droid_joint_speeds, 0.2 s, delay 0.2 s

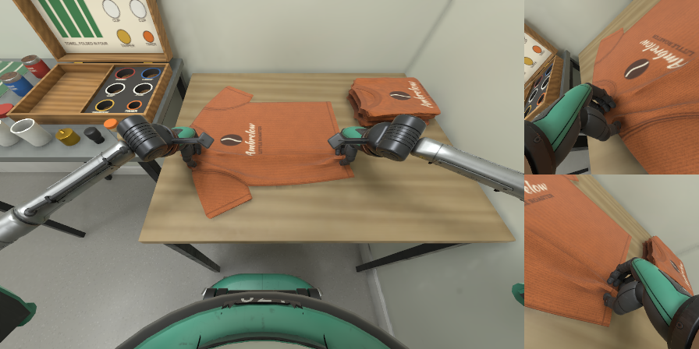R joints 45 66 -58 122 -147 64 -121, 475 -227 15, 0 -1 -100, 100 1 0, 21, tips 16 32 122, 21 67 124, 4 70 124, -12 69 122, -28 71 109. L joints 28 52 -39 123 26 -75 51, 473 193 16, 0 0 -100, -100 0 0, 29, tips 15 -28 124, 21 -72 125, 4 -72 125, -12 -70 122, -28 -72 109. Torso joints 233. Base. Head 0 50. Camera 132 0 470, 53 0 -85, 0 -100 0

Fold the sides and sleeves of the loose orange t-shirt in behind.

[0.00, -0.01, 0.00, -0.01, 0.00, 0.00, -0.01, 1.00, -0.013, -0.060, 0.044, 0.000, 0.028, 0.017, 0.000, 0.005, 0.010, 0.000, -0.013, 0.000, -0.004, -0.012, 0.000, 0.00, 0.01, 0.01, -0.01, 0.04, 0.03, -0.02, 1.00, -0.010, 0.061, 0.045, 0.002, -0.022, 0.012, 0.000, -0.005, 0.004, 0.000, 0.017, 0.000, 0.000, 0.012, 0.000, 0.000, 0.000, 0.000, 0.00, 0.00, 0.00]
